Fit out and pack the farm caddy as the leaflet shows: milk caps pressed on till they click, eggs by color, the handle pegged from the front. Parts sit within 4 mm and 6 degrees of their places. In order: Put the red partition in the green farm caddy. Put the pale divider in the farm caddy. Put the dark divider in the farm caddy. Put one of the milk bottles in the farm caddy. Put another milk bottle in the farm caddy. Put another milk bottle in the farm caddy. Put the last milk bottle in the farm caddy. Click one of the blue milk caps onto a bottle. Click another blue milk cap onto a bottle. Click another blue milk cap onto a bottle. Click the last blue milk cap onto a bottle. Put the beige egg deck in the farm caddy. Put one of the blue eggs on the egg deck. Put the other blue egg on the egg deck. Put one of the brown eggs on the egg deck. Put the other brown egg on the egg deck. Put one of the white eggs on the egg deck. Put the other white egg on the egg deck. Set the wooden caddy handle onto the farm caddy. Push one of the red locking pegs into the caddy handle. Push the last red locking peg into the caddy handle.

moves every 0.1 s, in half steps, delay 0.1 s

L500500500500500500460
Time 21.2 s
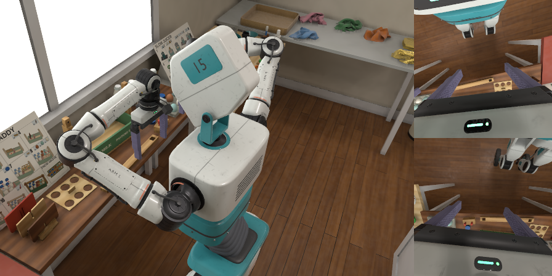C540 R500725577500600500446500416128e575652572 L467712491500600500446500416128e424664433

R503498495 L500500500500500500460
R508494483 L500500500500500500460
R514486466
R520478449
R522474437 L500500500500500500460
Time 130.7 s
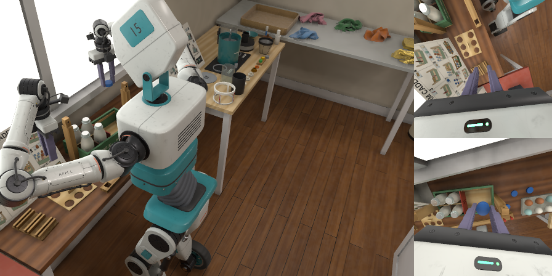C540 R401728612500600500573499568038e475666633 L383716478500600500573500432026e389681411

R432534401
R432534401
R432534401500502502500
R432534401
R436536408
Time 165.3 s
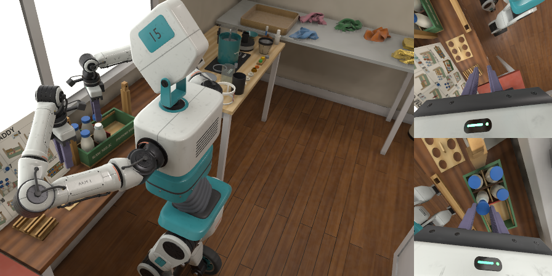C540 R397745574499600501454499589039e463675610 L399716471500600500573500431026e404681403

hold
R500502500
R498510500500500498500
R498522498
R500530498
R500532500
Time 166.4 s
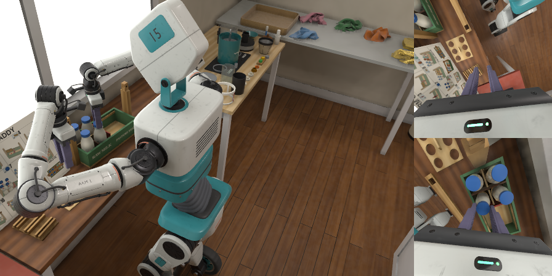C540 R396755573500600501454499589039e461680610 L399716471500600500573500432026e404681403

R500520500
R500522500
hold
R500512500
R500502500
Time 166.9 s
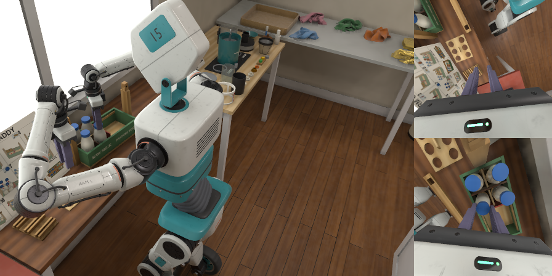C540 R397756573499600501454499589039e461681610 L399716471500600500573500432026e404681403

hold
R500500500
hold
hold
R498498500
R498494500
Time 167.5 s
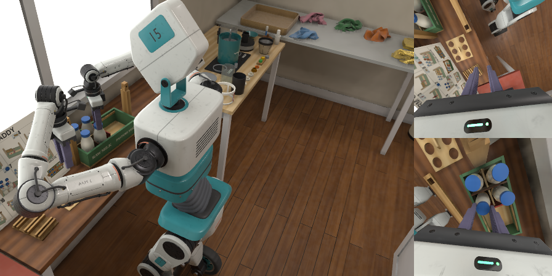C540 R397756573500600501454499589039e461681610 L399716471500600500573500432026e404681403

R496494499
hold
R498500498
R498506498
hold
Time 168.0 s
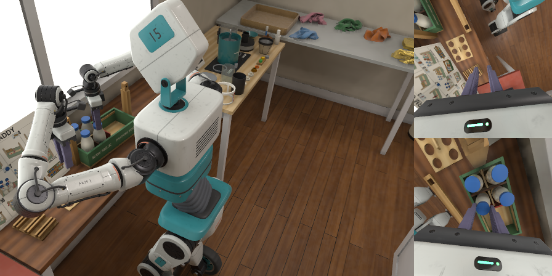C540 R396756573500600501454499589039e461681610 L399716471500600500573500432026e404681403

R500504500
hold
hold
R500504500498500500515
hold
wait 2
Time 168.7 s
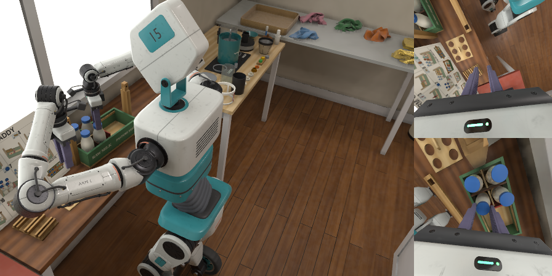C540 R396757573500600500454500589054e461681610 L399717471500600500573500432026e404681403

hold
hold
R500490500
R500472500502500500500
R499450494502498500500
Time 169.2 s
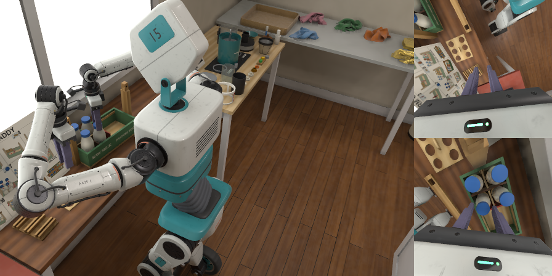C540 R396755573500600500454500589054e461681610 L399716471500600500573500432026e404681403

R496430481500494498500
R490420463500492498500
R484420441500488500500e480458452
R483426431498484500500
R481432428498482500500
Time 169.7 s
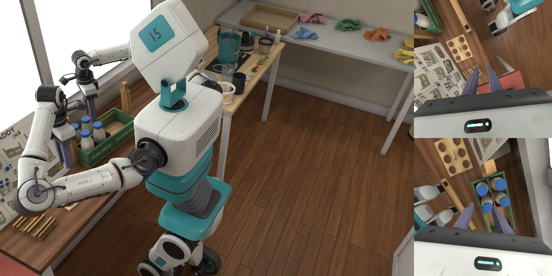C540 R393733561500600500446500584054e457670599 L399716471500600500573500432026e404681403

R485444439500484500500
R489462457500490500500
R493478476500494500500
R498492491
hold
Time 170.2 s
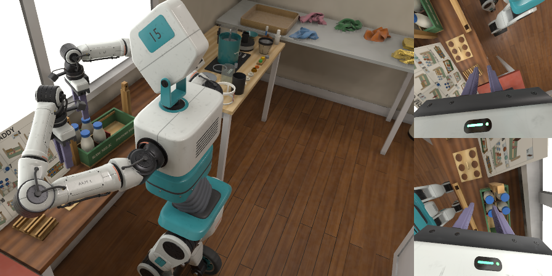C540 R390724551501600500438500579054e453666590 L399716471500600500573500432026e404681403

hold
B500500504
B500500516
B500500533
R499500496 B500500548
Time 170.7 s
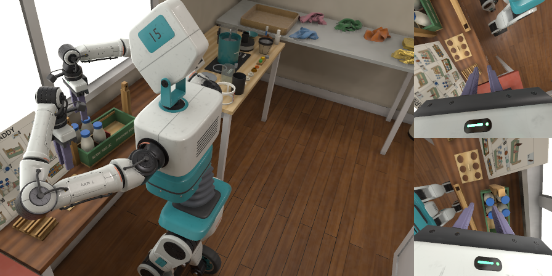C540 R388724545500600500434500576054e449667587 L400716466500600500576500435026e409681398

L501500496 B500500558
B500500564
B500500565
B500500560
L500500500 B500500550
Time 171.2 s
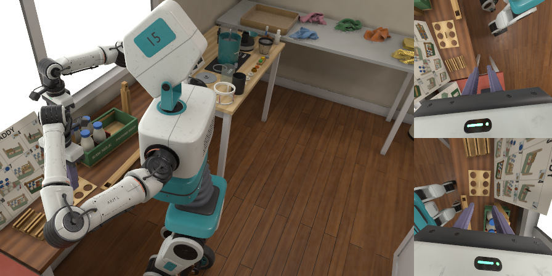C540 R380724517501600500419500558054e429667572 L411716442500600500589500455026e436681379

B500500537
L500500502 B500500521
R500500502
R499500504 L497500503
hold
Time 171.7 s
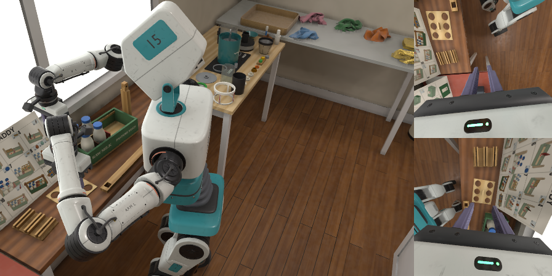C540 R379724508500600500415500552054e424667567 L415716436500600500592500462026e445681375

L500500500
hold
hold
hold
R500514500500500500476
R500530500
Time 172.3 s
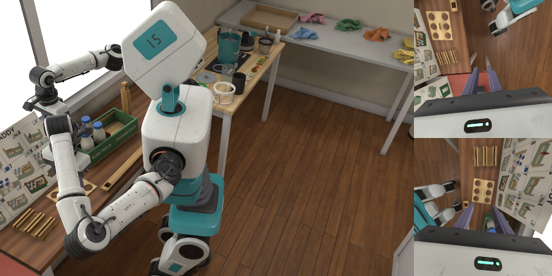C540 R379724508500600500415500552054e424667567 L415716436500600500592500462026e445681375

R500552500
R500572500
R500588498
R500594498
R500596498
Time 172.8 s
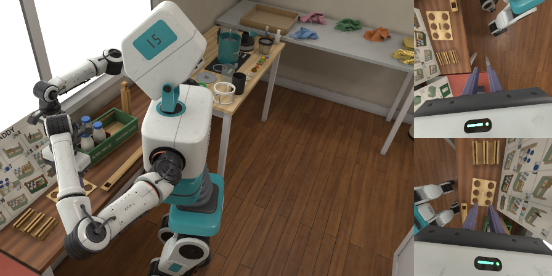C540 R379740508500600501415500552030e422674570 L415716436500600500592500462026e445681375

R498596498
R500596498
R500596498
R500590498
R500578498
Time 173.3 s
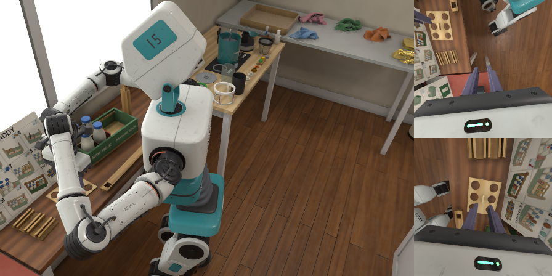C540 R379770508501600501415500552030e418690569 L415716436500600500592500462026e445681375

R500558498
R500536500
R500516500
R500504500
hold
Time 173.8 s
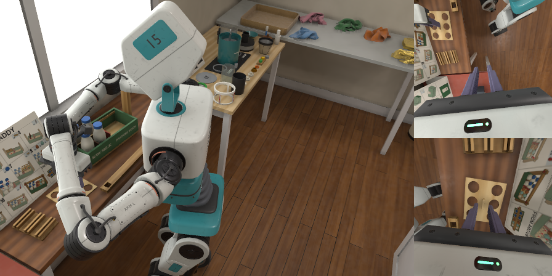C540 R380781507500600500415500552030e418695568 L415716436500600500592500462026e445681375

R500500500
R500502500
R500512500500500502500
R500524500
R498538500
R498546500498500500500
R500536500
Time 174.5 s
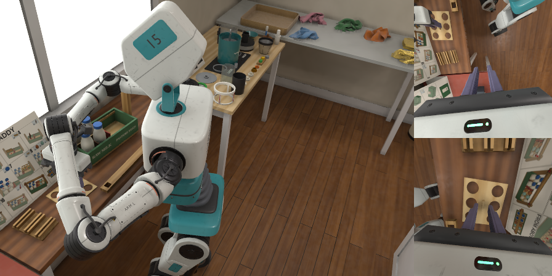C540 R379788507500600500415500552030e418699568 L415716436500600500592500462026e445681375

R500518502
R500506500
hold
hold
R500500500500500500470
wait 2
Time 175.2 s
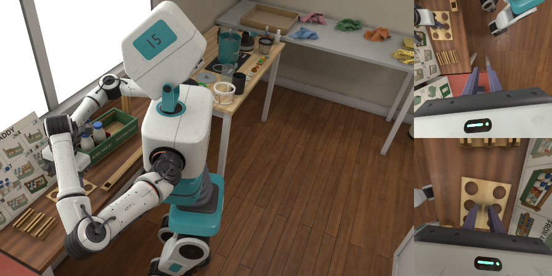C540 R379792507500600499415500552030e418701568 L415716436500600500592500462026e445681375

hold
hold
hold
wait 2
R500482500
R502460502e501470506 Le500500500
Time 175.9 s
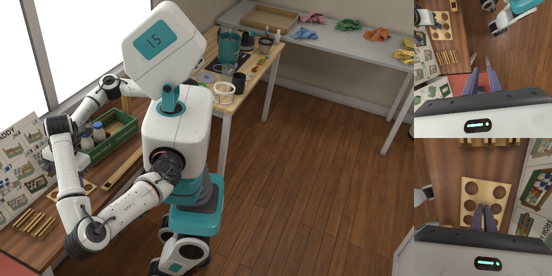C540 R379791507500600500415500552007e418700568 L415716436500600500592500462026e445681375

R502430509
R505406515
R505390522
R508384526
R508382528
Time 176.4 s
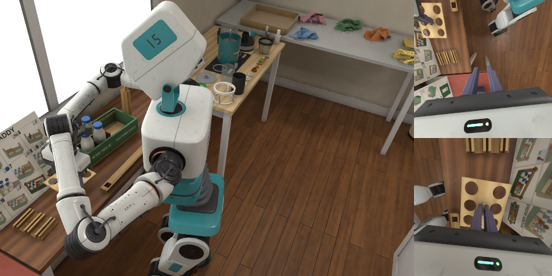C540 R380768511499600499415500552007e420684576 L415716436500600500592500462026e445681375

R508384528
R509386533
R510388537
R515400553e531446536
R518414567e536456549
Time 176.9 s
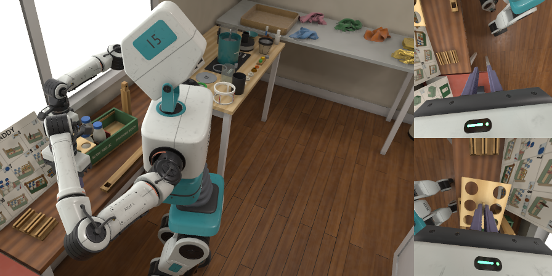C540 R383738519499600499414500552007e425672582 L415716436500600500592500462026e445681375

R524436587
R526458602
R529478611
R532490616502502498500
R531498618
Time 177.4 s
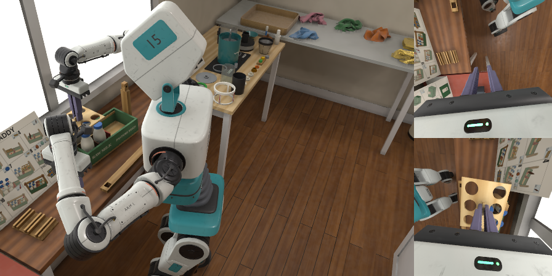C540 R390722547499600499415500552007e440667607 L415716436500600500592500462026e445681375

R531500618
R531502620e569518569
R531500620500502500500
R531500618
R530504615
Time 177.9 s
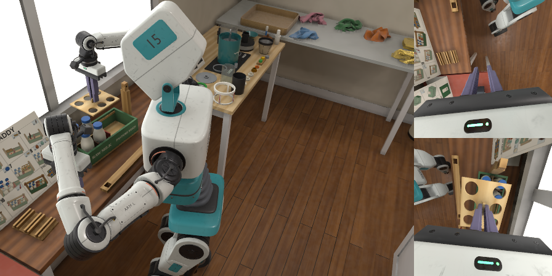C540 R399722580499600499415500553007e460674626 L415716436500600500592500462026e445681375

R526516602
R522532585502502498500
R514564556
R506592530e529532517
R501610513e516528510
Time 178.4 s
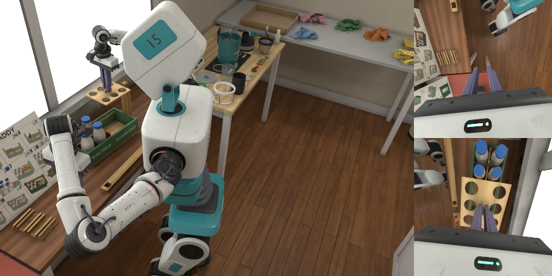C540 R405733603500600499416500554007e472684634 L415716436500600500592500462026e445681375

R500616502
R500614500
R500602500
R500576500
R500550500
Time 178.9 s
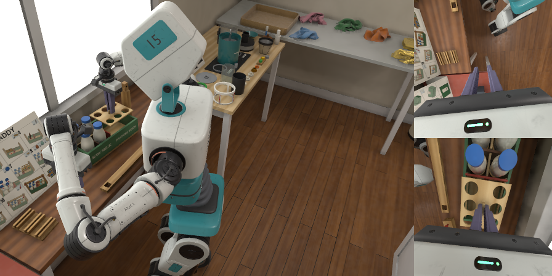C540 R405763604500600500416500554007e473691635 L415716436500600500592500462026e445681375

R500522498
R500504500
hold
R500500500
hold
R500504502505500505500
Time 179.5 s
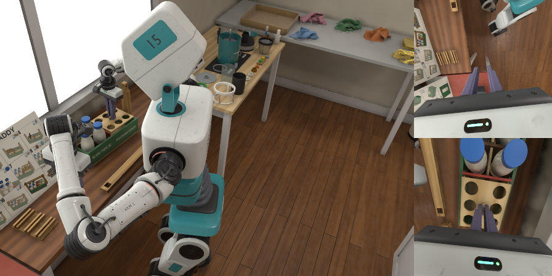C540 R405768604499600500416500554007e473692635 L415716436500600500592500462026e445681375

R500508502508498510500
R500512500504498509500
R500512500501500504500
R502510498
R504508499498500498500
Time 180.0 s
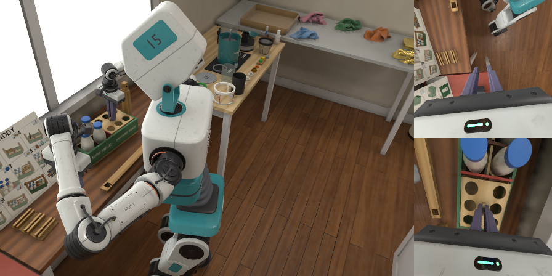C540 R405770604494600503416493553007e475693636 L415716436500600500592500462026e445681375

R502508498497500495500
R500510500495500493500
R500512500495500493500
R500510500497500495500
R500506500
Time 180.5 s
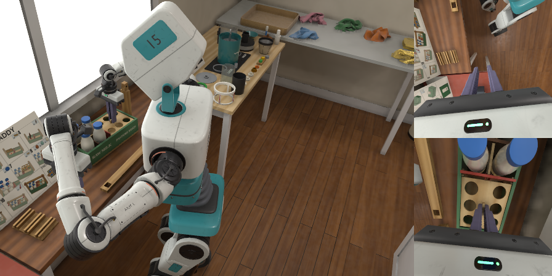C540 R405773604499600500416499554007e473694635 L415716436500600500592500462026e445681375

hold
hold
R500500500500500500500
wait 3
R500500500500500500540
R500500500500500500540
R500500500500500500540
R500500500500500500540
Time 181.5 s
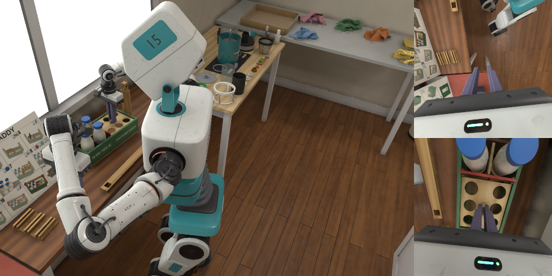C540 R405773604499600499416500553012e473694635 L415716436500600500592500462026e445681375

R500500500500500500522
hold
hold
hold
R500494500
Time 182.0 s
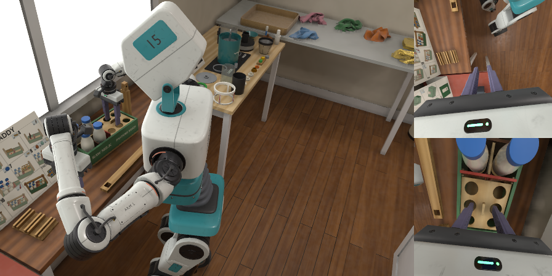C540 R405773604500600499415500553056e473694635 L415716436500600500592500462026e445681375

R500482500
R500462500
R500436498
R500416498
R500406500
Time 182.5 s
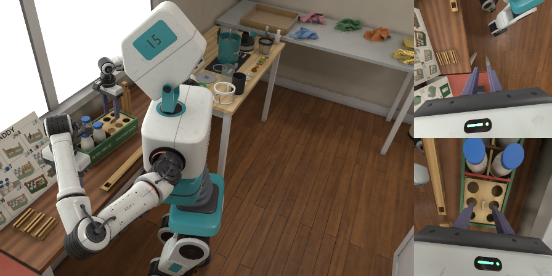C540 R405760604499600499415500553056e474691635 L415716436500600500592500462026e445681375

R500402502
R500400500
R500402500e490466492
R500408500e486462489
R500422500
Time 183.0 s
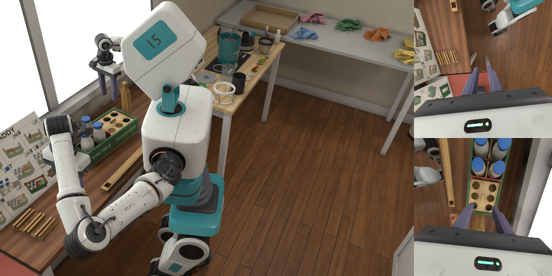C540 R405735604499600499416500553056e473685634 L415717436500600500592500462026e444681375

R500444498
R500468500
R500488500
hold
R500500500
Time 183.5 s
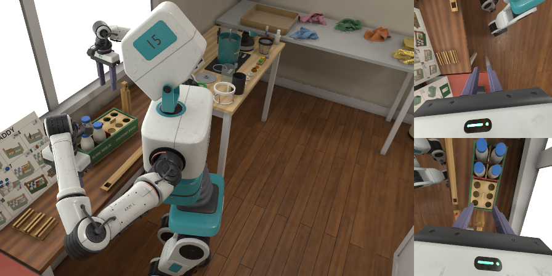C540 R405724604500600499415500553056e471680633 L415716436500600500592500462026e444681375

hold
B500500497
B500500487
B500500470
R501500504 L500500502 B500500454
L499500504 B500500443
R502500502 B500500437
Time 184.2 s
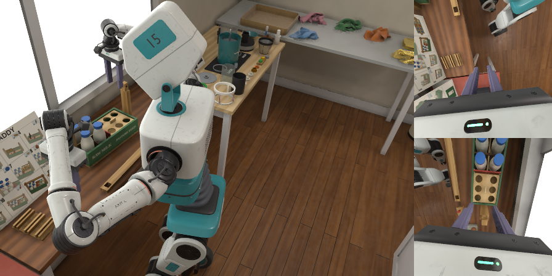C540 R417724614500600500422500562056e489680635 L409717446500600500588500452026e428681384

B500500436
B500500441
B500500450
B500500464
R498500498 B500500480
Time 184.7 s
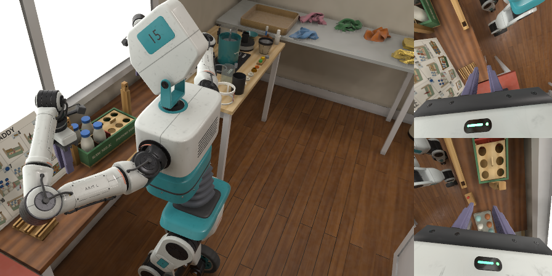C540 R444724629499600499437500578056e517681635 L399717468500600500575500434026e406681401

L500500498
R497500497 L501500496
hold
L500500500
hold
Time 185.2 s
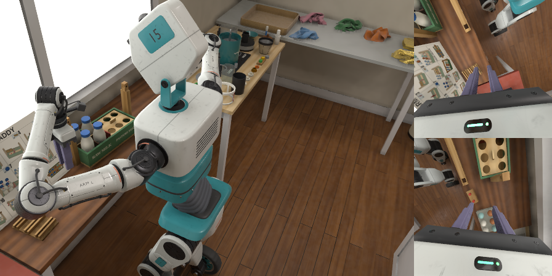C540 R446724630499600500439500579056e518680635 L399716469500600500574500432026e405681402

hold
hold
R507510514500510500500
R516522530500524500500
R525540553500540500500
R535554573500554500500
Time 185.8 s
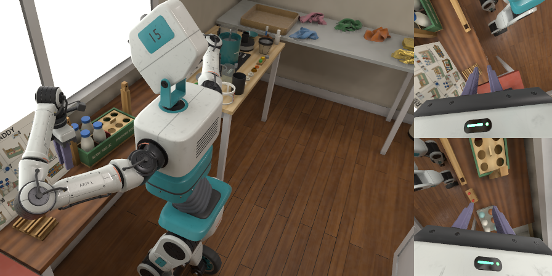C540 R449727635499600500449500586056e522683635 L399717469500600500574500432026e405681402

R540562587500564500500
R543566592500568500500
R545566592500568500500
R545566592502568500500
R543568592502570498500
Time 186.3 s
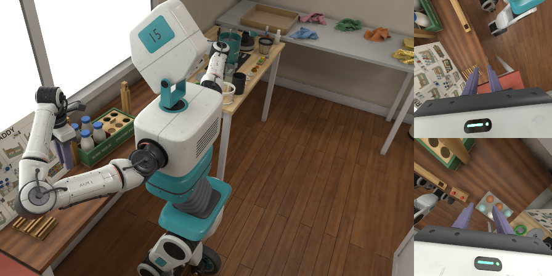C540 R459743657499600499503501600056e530690635 L399717469500600500574500432026e405681402

R543568592502570498500
R543566592502568500500
R543566592502568500500e487502501
R539566584502562500500
R531560572502554500500
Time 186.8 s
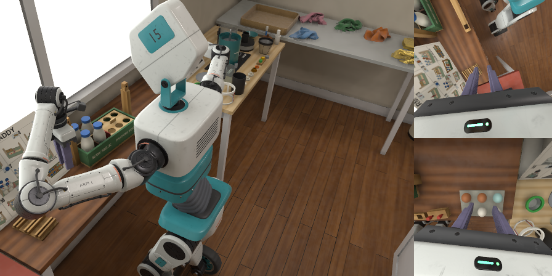C540 R473764684500600499569500572056e529694636 L399717469500600500574500432026e405681402

R524548550502538500500
R512532529502520500500
R501516513502508500500
hold
hold
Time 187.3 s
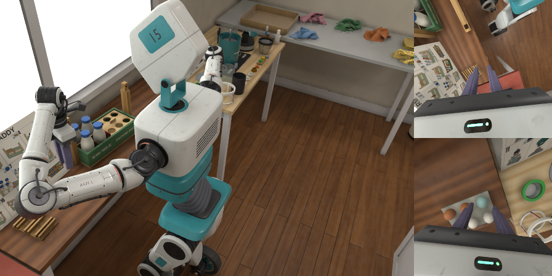C540 R478774694500600499585500552056e524696636 L399716469500600500574500432026e405681402

hold
R498512502
R498524502
R498532500502500500500
R496538499
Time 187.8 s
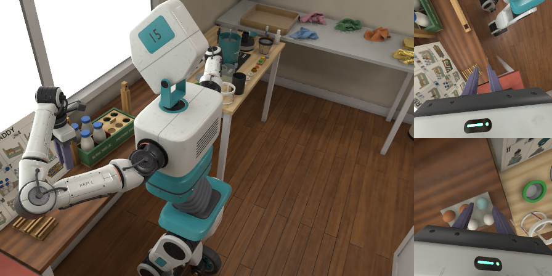C540 R477777694500600500585500553056e524697637 L399717469500600500574500432026e405681402

R498540500
R498538500
R500528500
R500516500
R500506500
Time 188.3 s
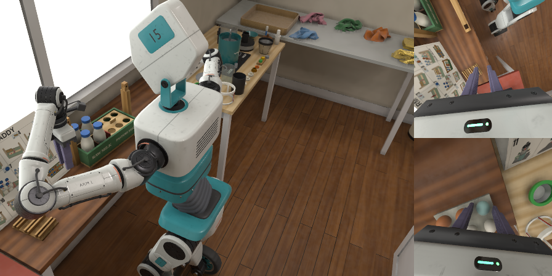C540 R477786694500600500585500553056e522700637 L399717470500600500574500432026e405681402

R500502500
hold
hold
R500500500500500500484
hold
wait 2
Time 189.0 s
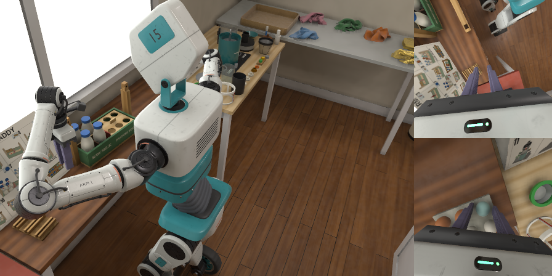C540 R477787694500600501585500552042e522700637 L399717469500600500574500432026e405681402

hold
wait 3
R500480500
R498458498500498500500
R489434487500496500500
R477418474500494500500
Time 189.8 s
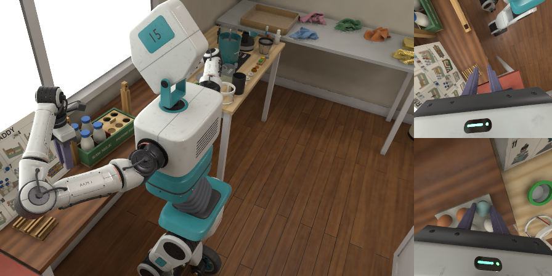C540 R476781694500600501585500553042e524697636 L399717469500600500574500432026e405681402

R457416456500490500500
R442422438498486500500
R432428428498482500500
R429430425500482500500e479474502
R427432424500482500500e471468500
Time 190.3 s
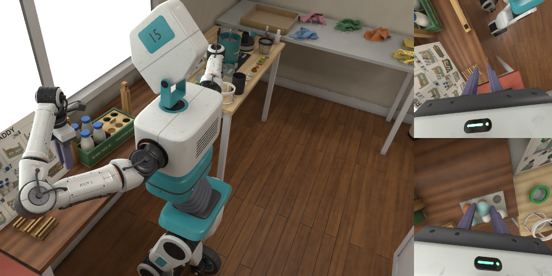C540 R462759678499600501577500564042e524691636 L399717469500600500574500432026e405681402

R427432422498482500500e461470500
R427432422498480500500
R427430422498480500500
R429430423498482500500
R429432423498482500500
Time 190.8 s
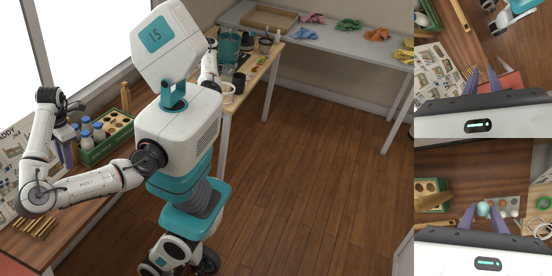C540 R444742659500600501566500575042e515685636 L399716470500600500574500432026e405681402

R427432422500482500500
R427434422500482500500
R425442422498480502500
R424456419498480502500e429466468
R427490422500482500500
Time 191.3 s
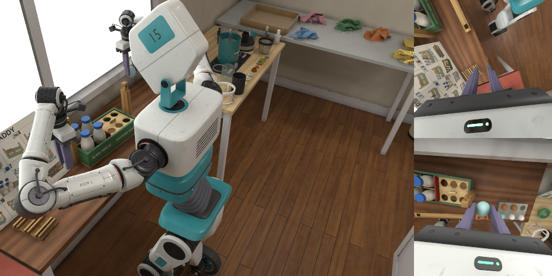C540 R421722635499600500549500587042e492673629 L399717469500600500574500432026e405681402

R432524428500482500500
R442562440500486502500
R452590450500488502500
R459608456500490500500
R462612461500490500500
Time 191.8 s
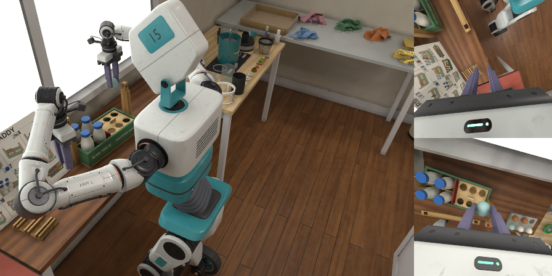C540 R405736618500600500536500593042e478679624 L399716469500600500574500432026e405681402

R467608464500490502500
R472600469500492502500
R482576480500496502500e479526491
R490548490
R495522497
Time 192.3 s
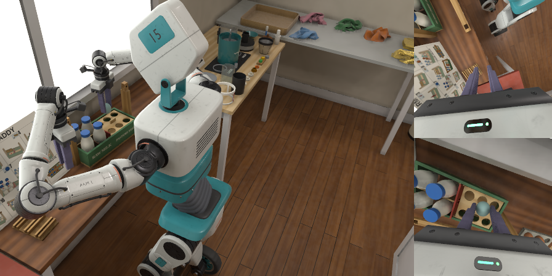C540 R397762610500600500530500595042e471688622 L399717469500600500574500432026e405681402

hold
hold
hold
R500506500
R498516502
R498526502
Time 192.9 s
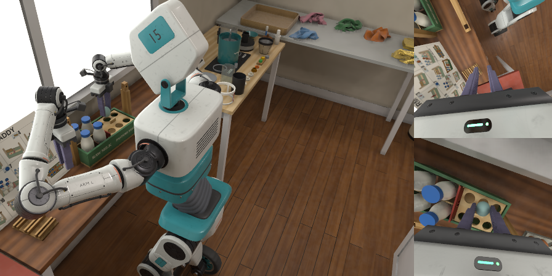C540 R397765609499600500530500595042e471690621 L399716469500600500574500432026e405681402

R500530502
R500526500
R500516500
R500510500
R500508500
